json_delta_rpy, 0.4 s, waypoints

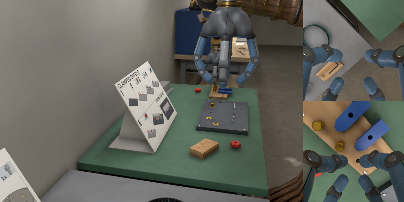R 541 -279 908, 0 1 -100, -4 100 1, 35, tips 0 -27 179, 27 0 178, 0 27 178, -27 0 178. L 439 678 1185, 0 0 -100, 0 -100 0, 60, tips 0 40 179, 40 0 179, 0 -40 179, -39 0 179. Base. Camera 395 1501 1397, 27 -91 -33, -96 -28 -1

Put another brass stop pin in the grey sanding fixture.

{"right": {"position": {"x": 1.6, "y": -41.0, "z": -0.1}, "rotation": {"roll": -0.3, "pitch": -0.2, "yaw": 3.3}, "thumb": {"thumb_x": 0.0, "thumb_y": -0.3, "thumb_z": 0.1}, "index": {"index_x": 0.5, "index_y": 0.0, "index_z": 0.2}, "middle": {"middle_x": 0.0, "middle_y": 0.2, "middle_z": 0.0}, "ring": {"ring_x": -0.5, "ring_y": 0.0, "ring_z": 0.2}}, "left": {"position": {"x": -0.1, "y": -0.4, "z": -0.1}, "thumb": {"thumb_x": 0.0, "thumb_y": -0.1, "thumb_z": 0.0}, "index": {"index_x": 0.4, "index_y": 0.0, "index_z": 0.1}, "middle": {"middle_x": 0.0, "middle_y": -0.3, "middle_z": 0.1}, "ring": {"ring_x": -0.9, "ring_y": 0.0, "ring_z": 0.0}}, "base": {"forward": 0.0, "left": 0.1, "turn_left": 0.0}}
